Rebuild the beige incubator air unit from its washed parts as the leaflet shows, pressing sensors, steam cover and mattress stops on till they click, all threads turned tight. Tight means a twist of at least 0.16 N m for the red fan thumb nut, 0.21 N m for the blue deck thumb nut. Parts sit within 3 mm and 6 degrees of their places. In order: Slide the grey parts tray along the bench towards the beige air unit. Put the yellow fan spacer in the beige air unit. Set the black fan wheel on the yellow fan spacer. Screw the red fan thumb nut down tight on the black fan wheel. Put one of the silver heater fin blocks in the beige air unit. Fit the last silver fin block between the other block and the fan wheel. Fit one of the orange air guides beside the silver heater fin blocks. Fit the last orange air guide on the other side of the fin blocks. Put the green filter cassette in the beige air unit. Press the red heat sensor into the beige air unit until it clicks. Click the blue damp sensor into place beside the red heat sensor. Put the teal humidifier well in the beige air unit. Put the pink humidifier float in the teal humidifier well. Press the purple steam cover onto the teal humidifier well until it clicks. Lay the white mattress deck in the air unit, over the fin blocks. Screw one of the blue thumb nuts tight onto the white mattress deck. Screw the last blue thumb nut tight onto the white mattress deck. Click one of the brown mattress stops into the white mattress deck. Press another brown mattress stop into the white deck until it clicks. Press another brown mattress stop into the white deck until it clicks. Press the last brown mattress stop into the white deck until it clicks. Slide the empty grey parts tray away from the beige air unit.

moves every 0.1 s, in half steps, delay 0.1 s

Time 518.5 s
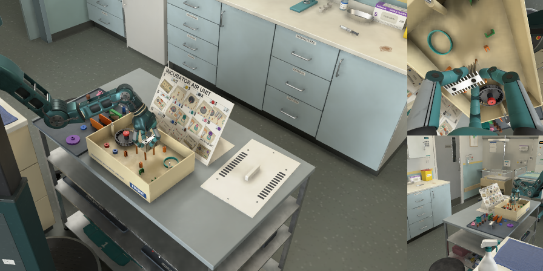C540 R449791582499600500402499521029t500476651i515509650m477513651e370747568

Rt498530482m532471472
Rt498530482i485492492m532471472
R500498498t498530482m532471472
R495498492502498498500t498530482i485492492m531470472
R491498487504498496500t498530482m531470472
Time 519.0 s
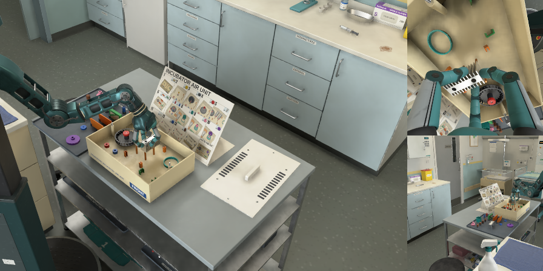C540 R449791582499600500402499521029t500476651i516509650m477513651e370747568

R491498489504498496500t498530482i486492493m531470472
Rt498530482m531470472
Rt498530482i486493493m531470472
Rt498530482m531470472
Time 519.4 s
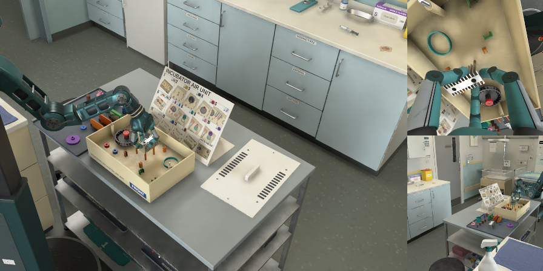C540 R447791580502600502402501520029t500476651i516509650m477513651e367748566

Rt498530482i487493494m531470472
Rt498530482i487493494m531470472
Rt498530482i487493494m531469472
Rt498530482i487493494m531469472
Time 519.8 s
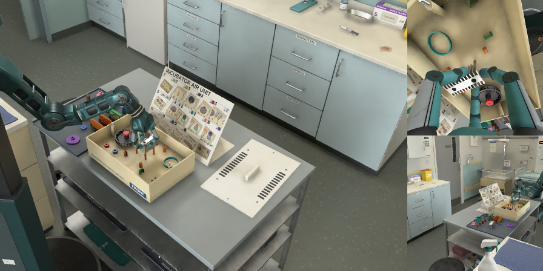C540 R448791580502600502402501520029t500476651i516509650m477513651e367748566

Rt498530482i487493494m531469472
Rt498530482i487493494m531469472
Rt498530482i487493494m531469472
R500502500500500502500t498530482i487493494m531469472
R500506500t498530482i487493494m531469472
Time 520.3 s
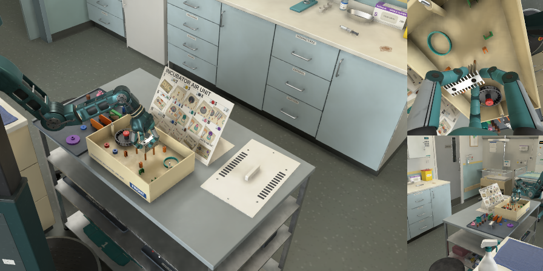C540 R448791580501600502402501520029t500476651i516509650m477513651e367748566

R500512498t498530482i487493494m531469472
R500516498t498530482i487493494m531469472
R500524500t498530482i487494494m531469472
R500532500t498530482i488494494m531469472
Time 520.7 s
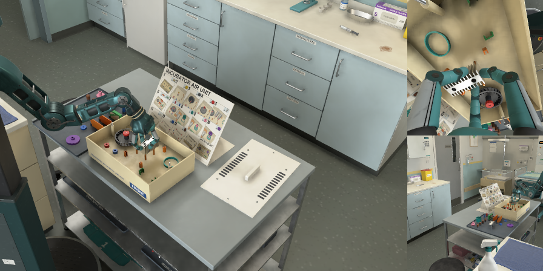C540 R448793580501600502402500520029t500476651i516509650m477513651e367748566

R500538500t498530482i487494494m531469472
R500538498t498530482i487494494m531469472
R500534498t498530482i487494494m531469472
R500530498t498530482i488494494m531469472
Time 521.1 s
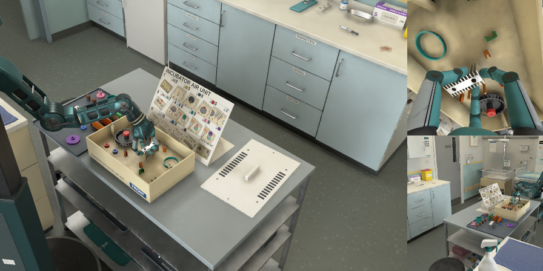C540 R448801580500600502402500520029t500476651i516509650m477513651e366749566

R500520498t498530482i488494494m531469472
Rt498530482i488494494m531469472
Rt498530482i488494494m531469472
Rt498530482i488494494m531469472
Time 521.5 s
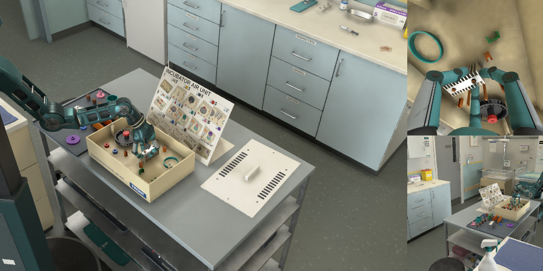C540 R448805580501600502402500520029t500476651i516509650m477513651e366749566

Rt499524488i491495496m528477480
Rt500508497i497498499m509491496
R500496498t500499500i501500500m500500501
Rt500499500i501501500m499500500
Rt500499500i502501500m499500500
Rt500498500i502501500m499500499
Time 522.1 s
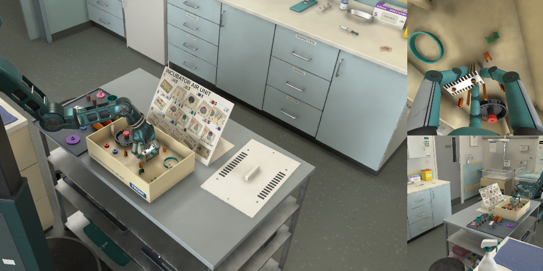C540 R448804580501600502402500520033t500474652i517510651m475515652e366749566

R500496500t500494500i507504500m497502499
R500482500t500489500i514508501m491505499
R500464502m489506500
R500442502t500494501i510506502m494503501
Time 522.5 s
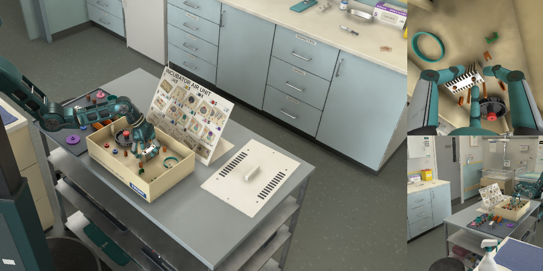C540 R448802580501600502402501520049t500466652i526515651m469518651e366749565

R497428508i505503501m499500501
R484434536498494500500
R472454570498488500500
R462482593500486500500
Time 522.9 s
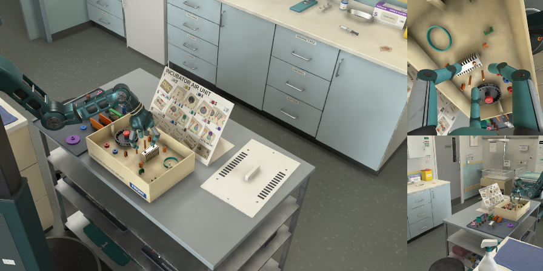C540 R446789584501600501401501517060t500462653i533519652m466520652e367748567

R457500603500484500500
R451510604500482500500
R449512602500482500500
R445512599502482500500
